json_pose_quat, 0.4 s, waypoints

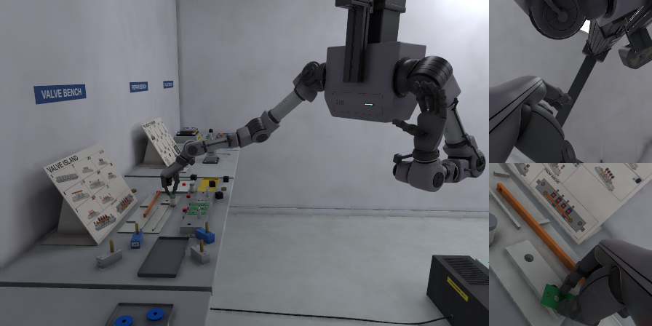R 487 -667 32, 0 1 -100, 95 -32 0, 2, tips 15 33 125, 21 56 126, 5 44 68, -11 40 60, -27 38 55. L 245 277 483, 76 -17 62, 61 -13 -78, 96, tips 15 12 123, 26 -105 124, 5 -106 125, -16 -106 122, -40 -102 103. Base. Camera 1134 746 545, -59 -77 -24, -80 60 1
{"right": {"position": [0.487, -0.667, 0.032], "rotation": [0.003, -0.813, -0.583, -0.003], "gripper": 0.002, "thumb": [0.015, 0.033, 0.125], "index": [0.021, 0.056, 0.126], "middle": [0.005, 0.044, 0.068], "ring": [-0.011, 0.040, 0.060], "little": [-0.027, 0.038, 0.055]}, "left": {"position": [0.245, 0.277, 0.483], "rotation": [0.563, -0.270, 0.340, -0.703], "gripper": 0.096, "thumb": [0.015, 0.012, 0.123], "index": [0.026, -0.105, 0.124], "middle": [0.005, -0.106, 0.125], "ring": [-0.016, -0.106, 0.122], "little": [-0.040, -0.102, 0.103]}, "base": [0.000, 0.000, 0.000]}

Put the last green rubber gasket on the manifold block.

{"right": {"position": [0.485, -0.663, 0.082], "rotation": [0.004, -0.808, -0.590, -0.001], "gripper": 0.000, "thumb": [0.016, 0.043, 0.123], "index": [0.020, 0.046, 0.123], "middle": [0.005, 0.044, 0.065], "ring": [-0.011, 0.041, 0.058], "little": [-0.027, 0.039, 0.053]}, "left": {"position": [0.244, 0.277, 0.483]}}
